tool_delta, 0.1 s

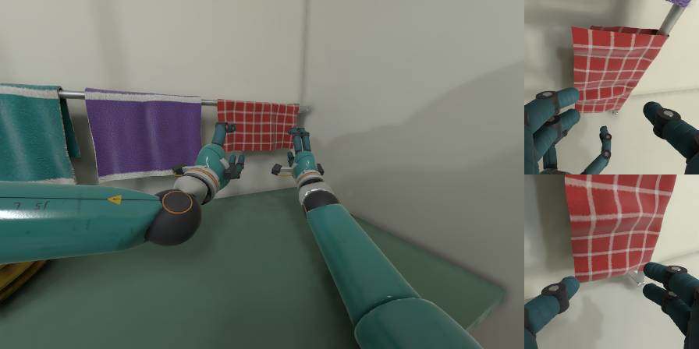R 91 41 536, -12 -48 87, 6 -88 -47, 61, tips 0 -40 145, 12 38 146, -12 39 146. L -66 34 427, 21 -32 92, -6 -95 -32, 61, tips 0 40 145, 12 -39 146, -12 -39 146. Base. Head -14 14. Camera 1088, 0 24 97, 100 0 0

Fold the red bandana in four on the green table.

R500500500500500500501t500500500i500500500m500501500 L512492506495512504501t500500500i500499500m500499500
